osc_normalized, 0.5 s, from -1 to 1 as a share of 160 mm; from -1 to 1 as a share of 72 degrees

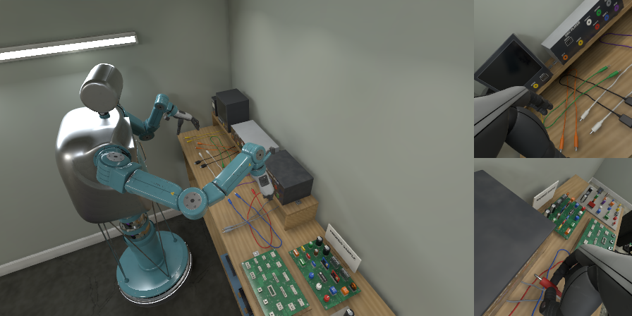R 587 -371 975, 15 42 -89, 1 -91 -42, 0, tips 18 35 106, 19 56 108, 7 46 61. L 415 240 986, 0 0 -100, -100 0 0, 96, tips 15 12 123, 21 -106 124, 4 -106 125. Base. Camera 220 -1002 1743, 29 73 -62, 92 -40 -4

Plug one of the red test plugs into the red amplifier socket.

[0.089, -0.001, 0.005, 0.000, -0.004, 0.000, 0.99, 0.000, 0.000, 0.000, 0.000, 0.000, 0.000, 0.000, -0.008, 0.008, 0.000, 0.000, 0.000, 0.000, 0.000, 0.000, -1.00, 0.000, 0.000, 0.000, 0.000, 0.000, 0.000, 0.000, 0.000, 0.000, 0.000, 0.000, 0.000]
